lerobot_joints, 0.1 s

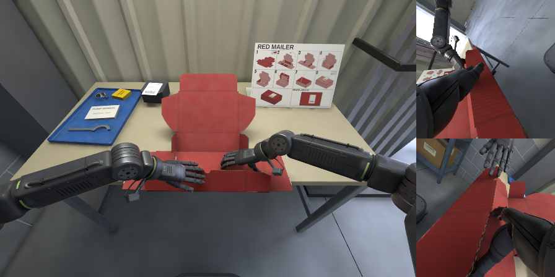R joints 65 49 -87 98 95 -44 -42, 481 -122 778, 3 2 -100, 18 98 2, 81, tips 13 -31 89, 18 110 90, 6 110 91, -10 111 88, -26 105 70. L joints 50 56 -70 127 65 -52 -25, 408 100 828, 27 2 -96, -6 100 0, 22, tips 47 -87 62, 23 -120 81, 2 -123 92, -19 -117 86, -33 -103 71. Torso joints 666. Base. Head 0 47. Camera 131 1 1336, 68 0 -73, 0 -100 0
{"right_j1.pos": 64.7, "right_j2.pos": 48.9, "right_j3.pos": -87.4, "right_j4.pos": 97.7, "right_j5.pos": 95.3, "right_j6.pos": -43.8, "right_j7.pos": -42.3, "right_grip.pos": 100, "right_thumb_x.pos": 13.5, "right_thumb_y.pos": -31.4, "right_thumb_z.pos": 88.7, "right_index_x.pos": 17.5, "right_index_y.pos": 110.4, "right_index_z.pos": 90.0, "right_middle_x.pos": 5.8, "right_middle_y.pos": 110.3, "right_middle_z.pos": 90.5, "right_ring_x.pos": -10.3, "right_ring_y.pos": 111.2, "right_ring_z.pos": 87.5, "right_little_x.pos": -25.9, "right_little_y.pos": 105.3, "right_little_z.pos": 69.6, "left_j1.pos": 50.3, "left_j2.pos": 56.1, "left_j3.pos": -70.4, "left_j4.pos": 126.5, "left_j5.pos": 64.7, "left_j6.pos": -51.5, "left_j7.pos": -25.5, "left_grip.pos": 28, "left_thumb_x.pos": 46.8, "left_thumb_y.pos": -87.0, "left_thumb_z.pos": 62.2, "left_index_x.pos": 22.5, "left_index_y.pos": -120.2, "left_index_z.pos": 81.0, "left_middle_x.pos": 2.0, "left_middle_y.pos": -123.4, "left_middle_z.pos": 92.0, "left_ring_x.pos": -19.4, "left_ring_y.pos": -117.4, "left_ring_z.pos": 86.2, "left_little_x.pos": -33.2, "left_little_y.pos": -103.1, "left_little_z.pos": 71.4, "t1.pos": 666.2, "forward.pos": 0.0, "left.pos": 0.0, "turn_left.pos": 0.0, "pan.pos": 0.1, "tilt.pos": 47.1}

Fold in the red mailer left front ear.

{"right_j1.pos": 64.4, "right_j2.pos": 48.2, "right_j3.pos": -88.0, "right_j4.pos": 96.7, "right_j5.pos": 95.1, "right_j6.pos": -44.6, "right_j7.pos": -43.1, "right_grip.pos": 100, "right_thumb_x.pos": 11.0, "right_thumb_y.pos": -27.1, "right_thumb_z.pos": 92.1, "right_index_x.pos": 17.5, "right_index_y.pos": 110.2, "right_index_z.pos": 90.1, "right_middle_x.pos": 9.7, "right_middle_y.pos": 96.6, "right_middle_z.pos": 96.8, "right_ring_x.pos": -10.2, "right_ring_y.pos": 111.1, "right_ring_z.pos": 87.6, "right_little_x.pos": -26.0, "right_little_y.pos": 105.3, "right_little_z.pos": 69.6, "left_j1.pos": 50.6, "left_j2.pos": 65.0, "left_j3.pos": -67.3, "left_j4.pos": 132.3, "left_j5.pos": 77.4, "left_j6.pos": -51.4, "left_j7.pos": -25.3, "left_grip.pos": 29, "left_thumb_x.pos": 47.1, "left_thumb_y.pos": -86.7, "left_thumb_z.pos": 62.7, "left_index_x.pos": 22.5, "left_index_y.pos": -120.8, "left_index_z.pos": 80.8, "left_middle_x.pos": 3.0, "left_middle_y.pos": -127.4, "left_middle_z.pos": 87.0, "left_ring_x.pos": -20.8, "left_ring_y.pos": -114.3, "left_ring_z.pos": 89.1, "left_little_x.pos": -33.5, "left_little_y.pos": -103.0, "left_little_z.pos": 71.5, "t1.pos": 665.7, "forward.pos": -0.1, "left.pos": 0.2, "turn_left.pos": 0.0, "pan.pos": 0.0, "tilt.pos": 47.1}
